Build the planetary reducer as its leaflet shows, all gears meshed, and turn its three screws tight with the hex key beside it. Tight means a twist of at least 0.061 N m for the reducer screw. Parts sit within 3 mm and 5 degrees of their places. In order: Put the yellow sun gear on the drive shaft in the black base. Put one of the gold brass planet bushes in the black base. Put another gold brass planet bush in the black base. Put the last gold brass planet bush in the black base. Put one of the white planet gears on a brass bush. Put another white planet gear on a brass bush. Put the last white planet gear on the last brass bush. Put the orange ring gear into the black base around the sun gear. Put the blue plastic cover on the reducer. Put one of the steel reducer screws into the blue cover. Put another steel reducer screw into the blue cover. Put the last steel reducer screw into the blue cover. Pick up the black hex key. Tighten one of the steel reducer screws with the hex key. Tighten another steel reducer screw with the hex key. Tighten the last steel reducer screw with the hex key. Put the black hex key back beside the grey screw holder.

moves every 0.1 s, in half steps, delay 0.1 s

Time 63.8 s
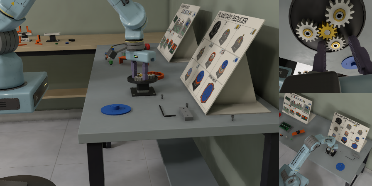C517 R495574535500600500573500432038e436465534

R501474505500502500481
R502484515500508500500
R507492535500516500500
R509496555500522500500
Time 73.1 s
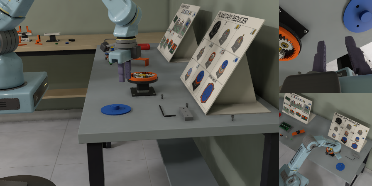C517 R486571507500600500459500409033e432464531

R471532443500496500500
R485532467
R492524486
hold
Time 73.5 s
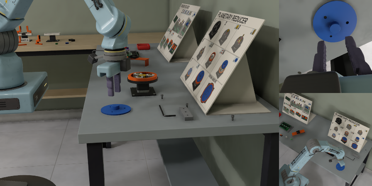C517 R481578496500600501462501408033e433467524

hold
hold
hold
R503520495
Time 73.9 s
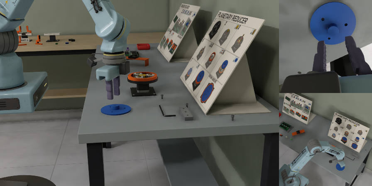C517 R481578496500600500461500408033e433467524

R508538491497498501500
R507540492
R501530498
R498520499
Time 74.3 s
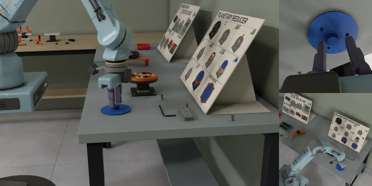C517 R482586495500600499462499407033e437471522

R499510497
hold
R500502500
R500502500500500500467
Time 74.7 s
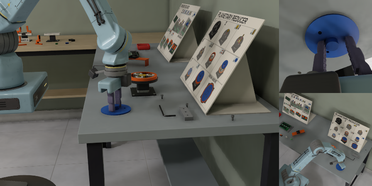C517 R482587495500600499462499407033e438472521

hold
R500500500
hold
hold
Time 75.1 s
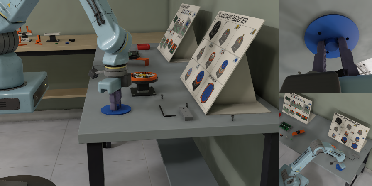C517 R482587495500600499462499407021e438472521

hold
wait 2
R500484500
R501468503
R505452515500502500500
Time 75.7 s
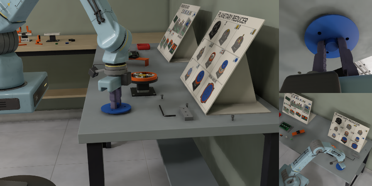C517 R482584495500600499462499407021e436470522

R515442530
R525438555500504500500
R535444577502506501500
R541456590502506501500
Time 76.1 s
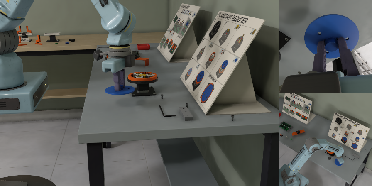C517 R487571506500600500459499409021e433464532

R544468597500506500500
R547482601501506498500
R548492602501506498500
R540502588502506501500e521510539
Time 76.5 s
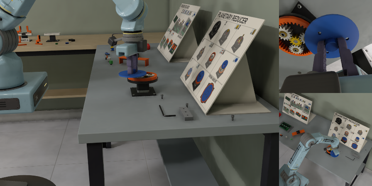C517 R498566531500600500454500411021e436463545

R533508574500504500500e519512530
R523514551500504500500
R515516533
R506510513
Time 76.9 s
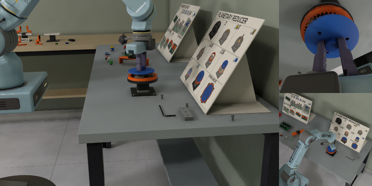C517 R502569540499600500452499412021e440466550

R502504504
R500500500
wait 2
R500504500
R500508500500502500500
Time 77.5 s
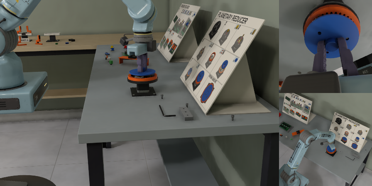C517 R502570541500600500452500412021e440466550

R500508500
R500504500
R500502500
hold
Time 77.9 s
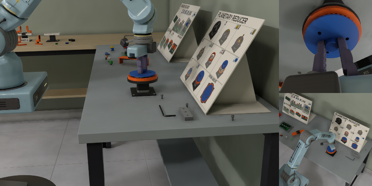C517 R502571541500600500452500413021e441467550

hold
R500500500500500500515
R500500500500500500506
hold
hold
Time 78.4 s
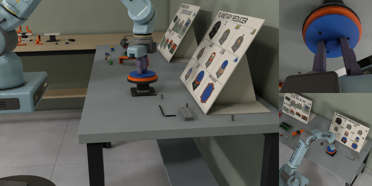C517 R502571540500600500452500413027e441467550

hold
R501496503
R502490504
R502478504
R500470500500502500490
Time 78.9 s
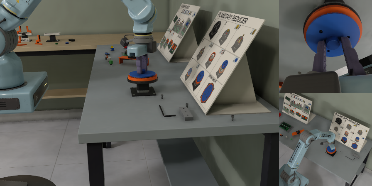C517 R503570541500600500451500413027e440466551

R502470492504518505500
R510476483510538511500
R521480466516558517500
R534484448519570519500
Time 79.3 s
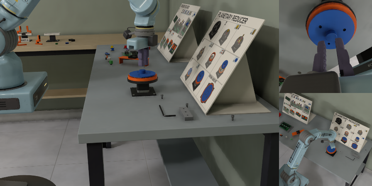C517 R504563539495600505435500424017e441467548

R549490427525574517500
R560492412527576514500
R563496407527576509500
R566500407530576504500
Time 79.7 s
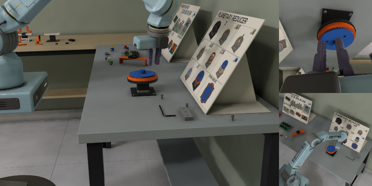C517 R515560522492596527404500471017e451481534

R567504405531576500500
R569508402528578496500
R571510403529578492500
R572514401527576486500
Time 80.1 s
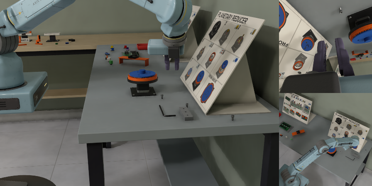C517 R530561502514588546404499529017e455500517

R570518400525576482500
R571524398522578478500
R570530400519576476500
R565538404516576474500
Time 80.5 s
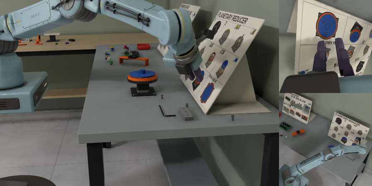C517 R546566480550575543436500576017e455515505

R554548418511570474500
R540550438506560478500
R524546461503544483500
R510538480500530488500
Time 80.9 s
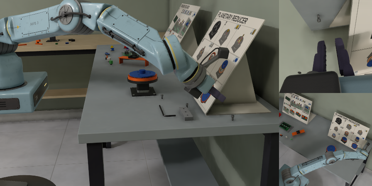C517 R557577464578561516481499598017e455520502

R502520492500516493500
R501506498499506497500
hold
hold
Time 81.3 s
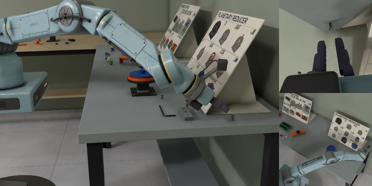C517 R557579463580559510488500599017e455519502

R517516510
R531528519
R530528516
R520514505
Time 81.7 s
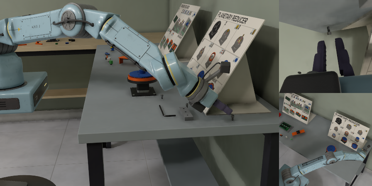C517 R561583466580559510488500599017e457526504

R511508502
R505506503
hold
hold
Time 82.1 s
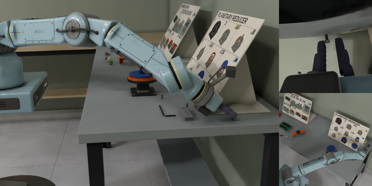C517 R563585466580559510488500599017e458529504

R500500500500500500483
hold
hold
hold
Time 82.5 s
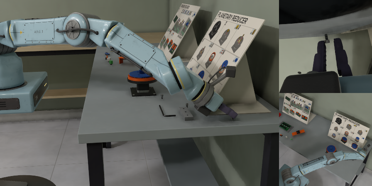C517 R564585466580559510488500599008e458529504

hold
hold
hold
hold
R500484500
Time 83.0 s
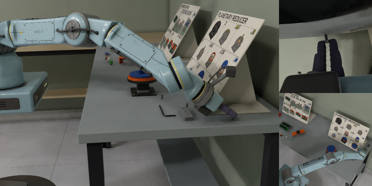C517 R564585466580559510488500599007e458529504

R499466502
R497444505500498500500
R492428509500494500500
R481410519500492500500
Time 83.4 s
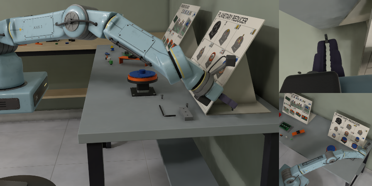C517 R562571467580559512485500599007e457520505

R472396530500490500500
R459394545499488502500
R448406555501488503500
R437420565502488501500
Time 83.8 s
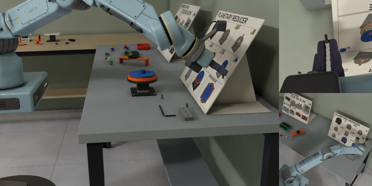C517 R554552476579559517478500598007e450495511

R430434572502488501500
R426448577499488502500
R421460581499488502500
R416474585502488501500
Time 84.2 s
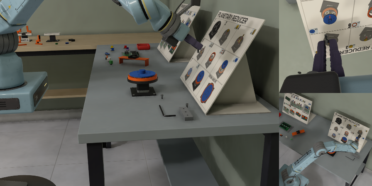C517 R538539493577559524470501595007e436472519

R415488586502488501500
R416502589501488503500
R416514589499488502500
R418528586500488500500
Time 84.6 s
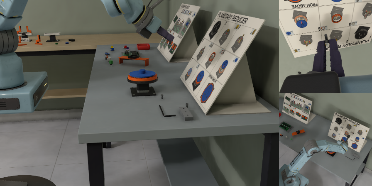C517 R520539512575559530462501592007e423459526

R420544582502488501500
R428564573501488503500
R436580564499488502500
R456584546500490500500
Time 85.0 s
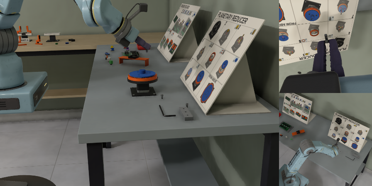C517 R504551528572559537454500589007e420456528

R471580529502492501500
R486562515502494501500
R494542506500496500500
R499522502
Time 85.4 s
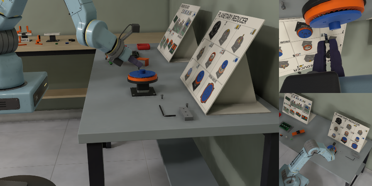C517 R500565532570559540450500587007e427462524

R500506500
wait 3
R500502500
R502506501
R501508503
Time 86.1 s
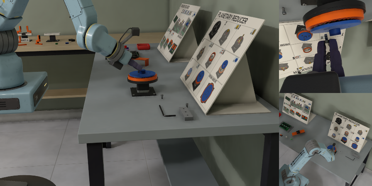C517 R500566532570559540450500587007e428463523

R501508503
R500508500
R500510500
R500510500
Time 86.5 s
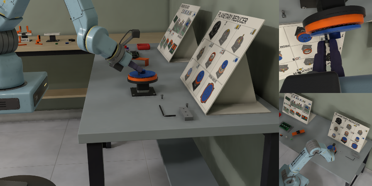C517 R500568532570559540450500587007e429464523

R500508500
R498510499
R500500500500500500500
R500500500
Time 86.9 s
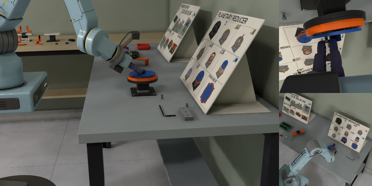C517 R500568532571558541450500587007e430465522

hold
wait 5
R498500499
R498502499
R500506500
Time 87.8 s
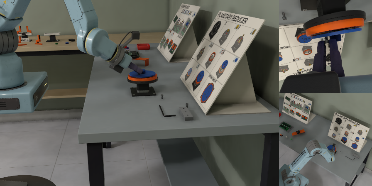C517 R500568532570558541450500587007e430465522

R500508500499500502500
R500500500500500500500
hold
hold
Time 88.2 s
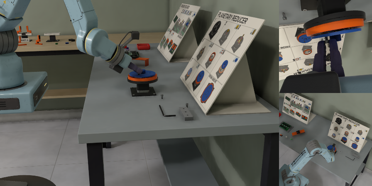C517 R499568532571558541450500587007e430465522

R502500501499500502500
hold
hold
hold
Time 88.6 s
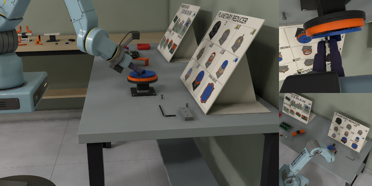C517 R500568532570559540450500587007e430465523

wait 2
R500504500
R500508500
hold
R500500500
hold
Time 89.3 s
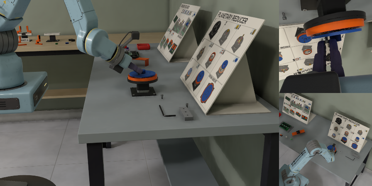C517 R500568532570559540450500587007e430465523

hold
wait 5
R498500499
R498504499
R500508500
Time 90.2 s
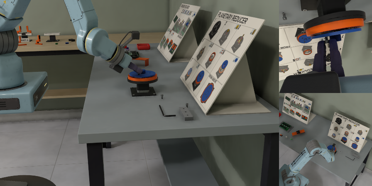C517 R499568532570558540450500587007e430465523

hold
R500500500
hold
hold
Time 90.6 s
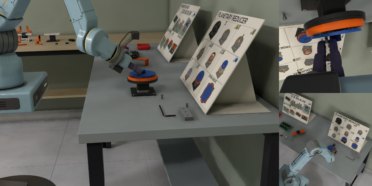C517 R499568532570559540450500587007e430464523

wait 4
R501500498
R504500498
R503504499
R500508500
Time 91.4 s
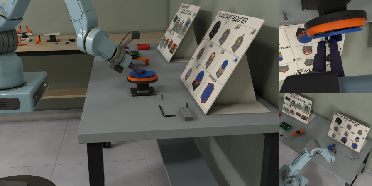C517 R500569532570559540450500587007e430465523

hold
hold
R500504500500500500514
R500504500500500500506
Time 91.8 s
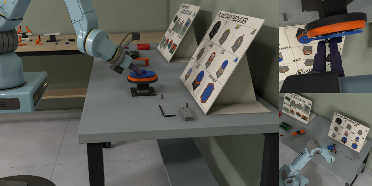C517 R500569532570558540450500587007e430465522

hold
hold
R500498500
R501496498
R502492497
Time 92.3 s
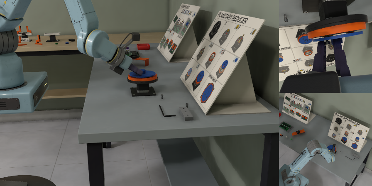C517 R500569532570559540450500587013e430465522

R502482497
R501474498498496503504
R505476496493486512500
R513482487489478519500
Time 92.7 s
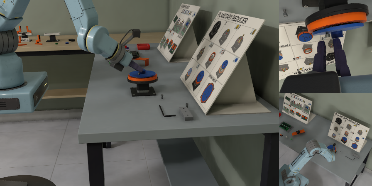C517 R500565531568561542448500585017e427462524

R522490478485474521500e516502524
R528496473482472522500e536512538
R535500470479470523500e550524542
R546502455478468522500e559540534
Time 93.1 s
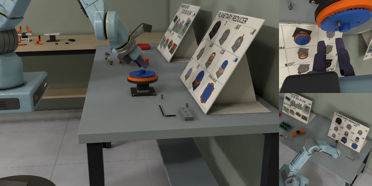C517 R505563526548575545431500573017e434465530

R558504444474464524500
R560510440470464522500
R559512442470466519500
R558514444469466516500
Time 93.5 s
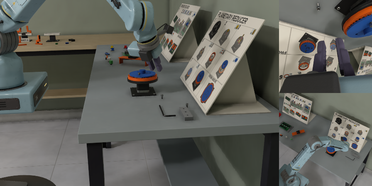C517 R517564514523590538415500552017e448479532

R558520444470468515500
R558524444470468510500
R554530449469468509500
R549538450467468508500
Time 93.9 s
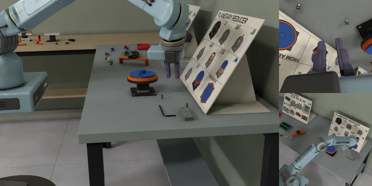C517 R530569502506598520404500529017e459498529

R540544461471470506500
R523542477480478502500
R511530490488486500500
R503514495493492500500
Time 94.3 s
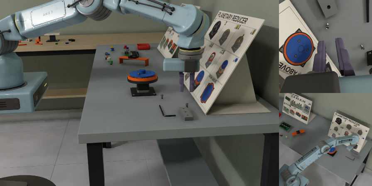C517 R537577495500600502401500511017e465512528

hold
hold
hold
R495518497
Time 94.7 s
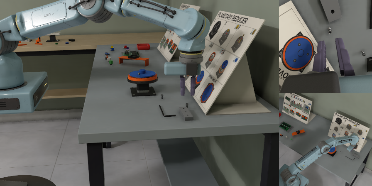C517 R537579494499600500400500508017e465512529

R492534493
R494534494
R498522499
R497514501
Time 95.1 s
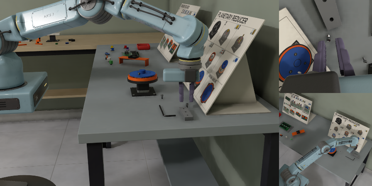C517 R536585493500600500400500508017e465513528

R497510501
hold
hold
R500500500501500498483
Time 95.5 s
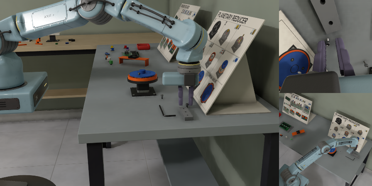C517 R536586493500600500400500508017e465513528

hold
hold
hold
hold
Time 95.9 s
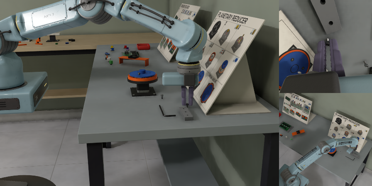C517 R536586493500600500400500508007e465513528

hold
R500484500
R498466503500498500500
R491446511500486500500
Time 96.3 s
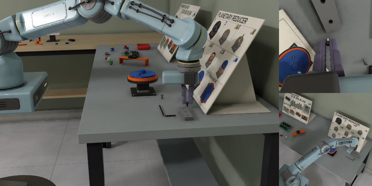C517 R535582494500600500400500508007e464511529

R484434523499472502500
R470426542499460502500
R454426564500452500500
R441436581500446500500
